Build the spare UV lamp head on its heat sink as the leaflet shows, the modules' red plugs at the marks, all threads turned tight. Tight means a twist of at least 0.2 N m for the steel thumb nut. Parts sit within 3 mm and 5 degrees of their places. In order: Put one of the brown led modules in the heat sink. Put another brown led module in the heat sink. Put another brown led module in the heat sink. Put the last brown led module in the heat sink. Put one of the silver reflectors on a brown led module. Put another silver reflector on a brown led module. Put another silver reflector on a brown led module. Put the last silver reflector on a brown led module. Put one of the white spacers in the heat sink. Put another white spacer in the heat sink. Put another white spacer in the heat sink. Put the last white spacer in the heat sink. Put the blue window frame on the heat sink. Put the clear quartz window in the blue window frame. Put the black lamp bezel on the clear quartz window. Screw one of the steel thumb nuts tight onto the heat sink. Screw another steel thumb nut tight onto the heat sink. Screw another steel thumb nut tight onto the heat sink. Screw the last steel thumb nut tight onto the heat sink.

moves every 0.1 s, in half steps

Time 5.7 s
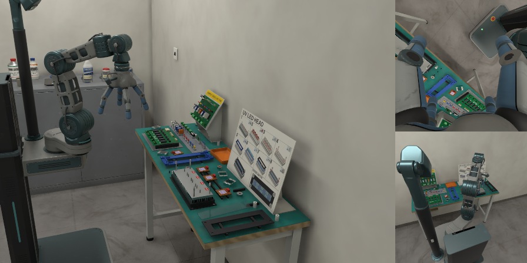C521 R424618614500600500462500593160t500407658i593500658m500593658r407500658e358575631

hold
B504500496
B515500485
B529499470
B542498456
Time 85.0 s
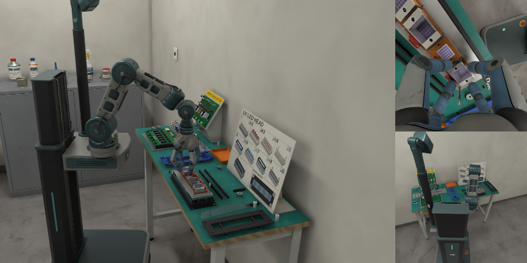C521 R489683614500600500451500587053t500463657i531500657m500535657r471500657e427580618

Ri505500500r492500500
Ri505500500
hold
hold
R500492500
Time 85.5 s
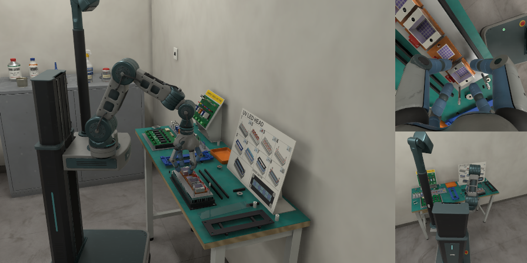C521 R489683614500600500451500587055t500463657i536500657m500537658r464500657e427580618

R500476500
R495456511
R490436529
R481436561500502500500
R471458594500504500500
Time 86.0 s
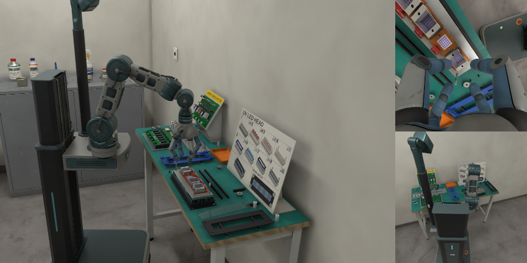C521 R487671621501600500452501588055t500463657i537500657m500537658r463500657e420577621

R464482615500506502500
R461496622500508502500
R461500622502510502500
R461502622502512502500
R460502620502514502500
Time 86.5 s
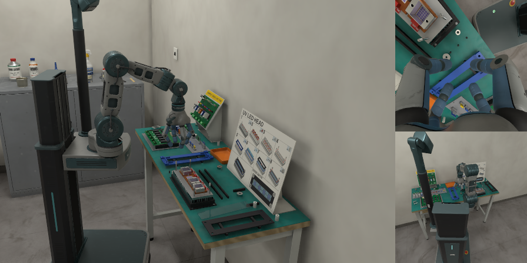C521 R478668652501600499459501591055t500463657i537500657m500537658r463500657e416574627

R461500622502516502500
R461500622502516502500e516506532
R461500622500516502500
R458502620500516500500
R463502621502518500500
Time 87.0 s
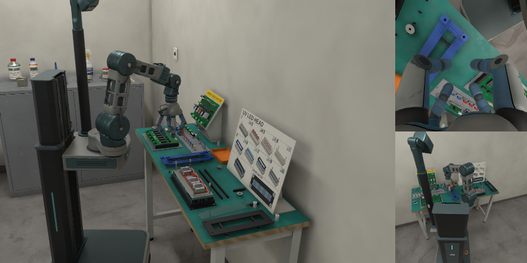C521 R468668684501600499473501596055t500463657i537500657m500537658r463500657e421575636

R461502622502518502500
R460500620502518502500
R460500620502518500500
R462500619502518500500
R460500620502516500500
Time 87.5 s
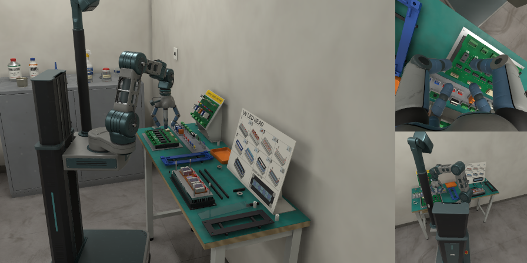C521 R458668716500600499490501600055t500463657i537500657m500537658r463500657e430578655

R460500620502516500500
R460500620502516500500e513528589
R462500619502514500500e509536594
R460502620502512500500
R461502622502510500500
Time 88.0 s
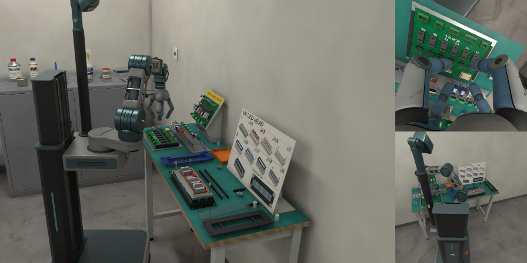C521 R448668748500600499504501600055t500463657i537500657m500537658r463500657e434586680

R462502619502508500500
R462506618502506500500
R466510601
R475518574502502500500
R487516542
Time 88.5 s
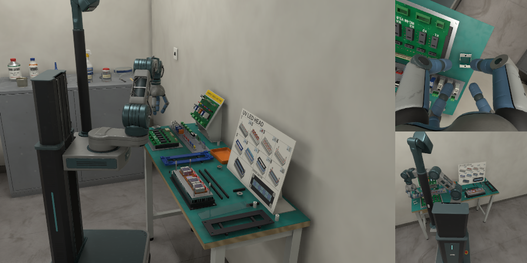C521 R439671775500600499509501600055t500463657i537500657m500537658r463500657e433595705

R498508514
R500502502
hold
hold
R500516500t500496500i505500500m500505500r495500500
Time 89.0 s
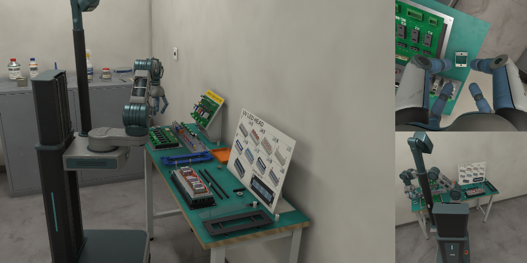C521 R439672777500600500509500600055t500463657i537500657m500537658r463500657e433596707

R500536500500502500500
R500564500500504500500
R500580500502504500500
R502582498
R502570498
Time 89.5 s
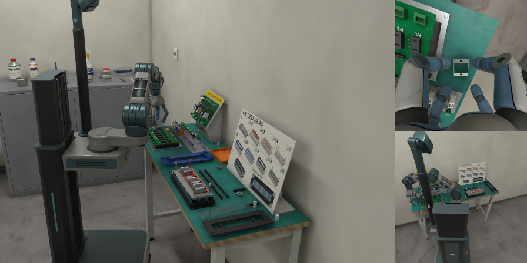C521 R439688777501600500512500599064t500459657i542500657m500542658r458500657e434600709

R500552500
R500536500
R500518500
R500506500
hold
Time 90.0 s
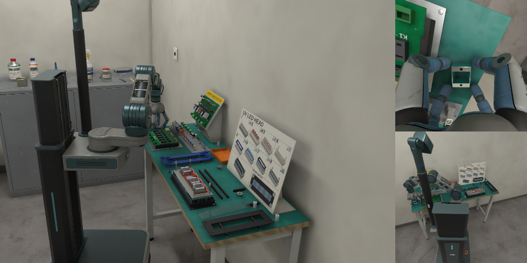C521 R439697778501600500511500599064t500459657i542500657m500542658r458500657e434604711

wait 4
R500498498
hold
hold
Re502514498
hold
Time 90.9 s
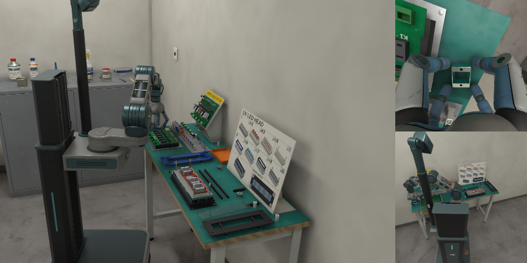C521 R439697777501600500511500599064t500459657i542500657m500542658r458500657e434604711

hold
Rt500505500i496500500m500495500r504500500
hold
Rt500505500i496500500m500495500r504500500
Rt500505500i496500500m500495500r504500500
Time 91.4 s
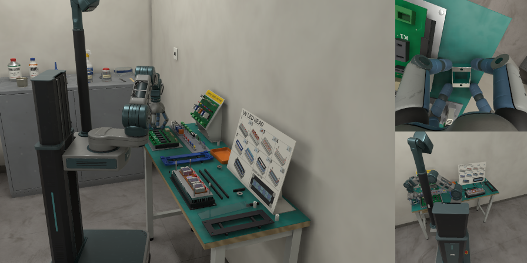C521 R439697777501600500511500599054t500464657i538500657m500537658r462500657e434604710

Rt500502500i496500500m500494500r504500500
Ri499500500m500498500r501500500
Rt500503499i496500499m500495498r504500499
hold
R500492500
R500478500
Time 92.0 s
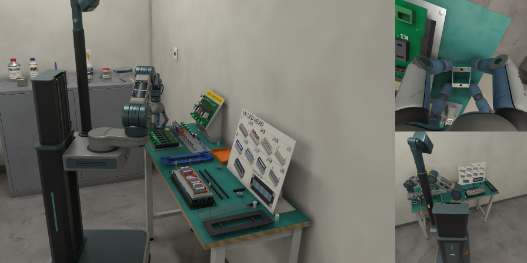C521 R439696777501600500511500599051t500465657i537500657m500535657r463500658e434604710

R500452498500502500500
R501420494e499472478
R507404475500506500500e501462462
R516404450498510500500e503458441
R527424422498516502500
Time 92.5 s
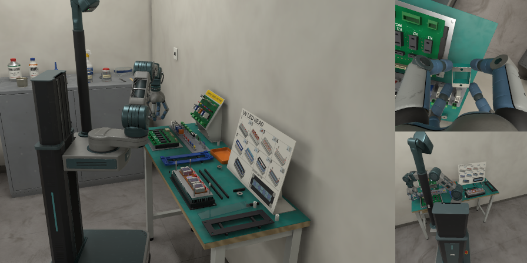C521 R440677772501600500516500599051t500465657i537500658m500535657r463500658e434596702

R534450401500520502500
R538478386500526500500
R536492385498530500500
R536498387498532500500
R537500389498534500500
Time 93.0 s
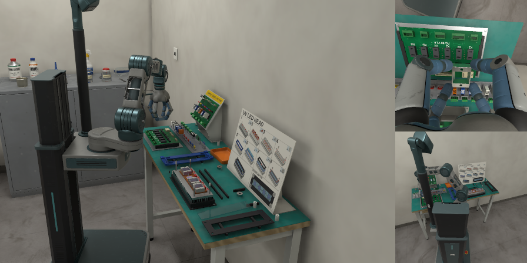C521 R449670744500600501539499592051t500465657i537500657m500535657r463500658e433585676

R537500389498538500500
R537500389498540502500
R537500391498542502500
R537500391498544500500
R535498393498544500500
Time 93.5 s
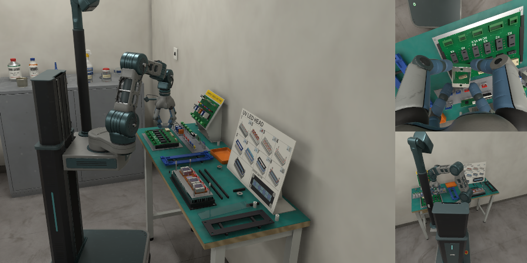C521 R458670715500600501570499572051t500465657i537500657m500535657r463500658e429579654

R535498393498544500500
R535500393498546500500e470494439
R535500393500546500500
R535498393500546500500
R537500393498544500500
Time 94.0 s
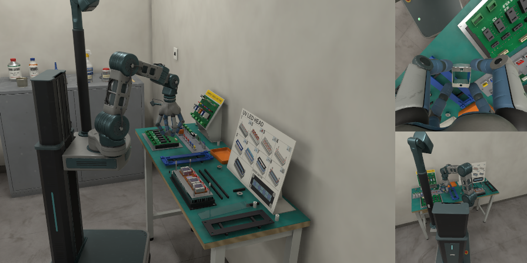C521 R467670686500600501593500537051t500465657i537500657m500535657r463500658e421576637

R537500393498544500500i495499498m500497499r505499498
R535500391498544500500
R535500391500542500500
R537500391500540500500
R537498391498538500500
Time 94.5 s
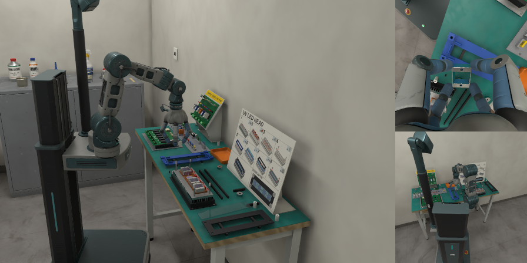C521 R476670657500600501600500499051t500465657i537500657m500536657r463500657e417576628

R537498389498536500500
R537500389498534498500
R536500387498532498500
R538500386498528500500
R538500384500524500500e522518469
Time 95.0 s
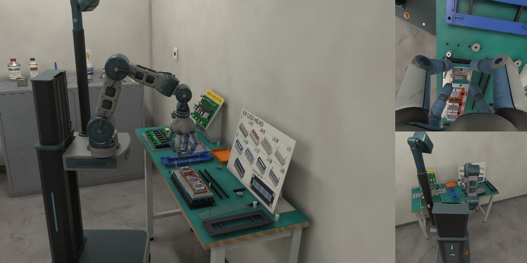C521 R485670627500600500595500469051t500465657i537500657m500536657r463500657e419577622

R538506384500518498500
R534514387498512498500
R531526412498506498500
R520538449
R506534481
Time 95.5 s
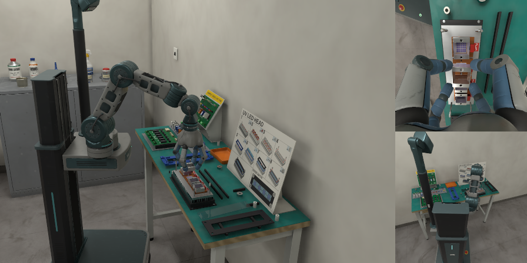C521 R493675602500600501592500460051t500465657i537500657m500536657r463500657e428582614

R502518498i496499499r504499499
hold
R500500502
hold
hold
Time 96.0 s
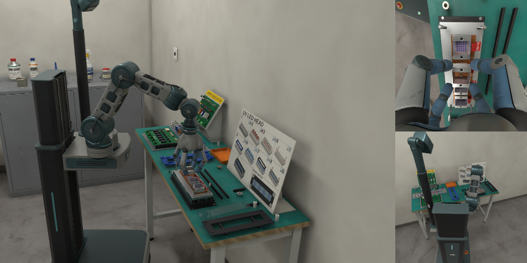C521 R493678602500600500592500460051t500465657i537500657m500536657r463500657e428583613

hold
R500514500500498500500
R500530502500496500500
R500534502500496500500
R500526500
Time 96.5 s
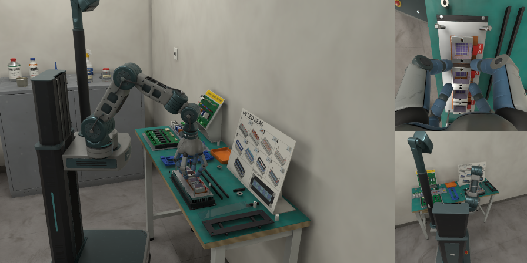C521 R493683602500600500593500462051t500465657i537500657m500536657r463500657e430584613

R500514500
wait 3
Rt500501500i498500500m500498500r502500500
Rt500499500i499500500m500499500r501500500
Rt500498500i502500500m500502500r498500500
Rt500496500i504500500m500504500r496500500
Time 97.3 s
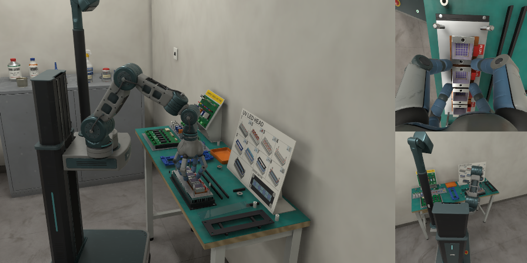C521 R493684602501600500593499462054t500464657i538500657m500537658r462500657e431584613

hold
Rr498500500
Rt500498500i499500500r501500500
Ri499500500r501500500
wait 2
R500494500
R500484500
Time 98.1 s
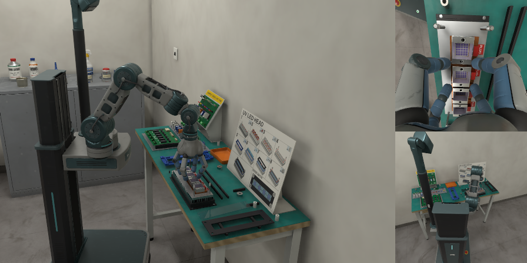C521 R493683602500600500593500462061t500460658i540500657m500540658r460500657e431584613

R500468500
R500448500
R500442500
R500448500
R500466500
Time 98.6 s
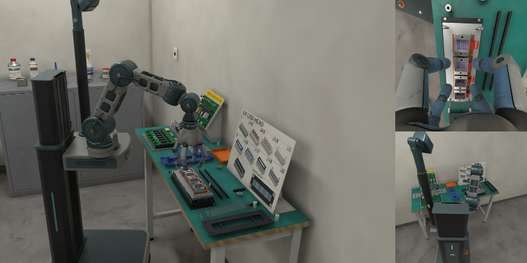C521 R493671602501600500593499462061t500460658i540500657m500540658r460500657e426581614

R500484500500500502500
hold
hold
hold
hold
R497494506t500512500i488500500m500487500r512500500
